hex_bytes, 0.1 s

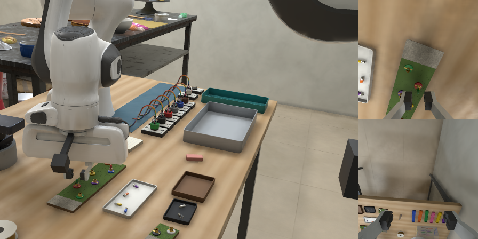R 191 203 259, 0 100 0, -25 0 -97, 80. L -180 407 690, 0 100 -5, -100 0 5, 18. Camera 444, 3 37 93, 100 -7 0

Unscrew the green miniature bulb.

8008008008008008000007F980281E800800800C58
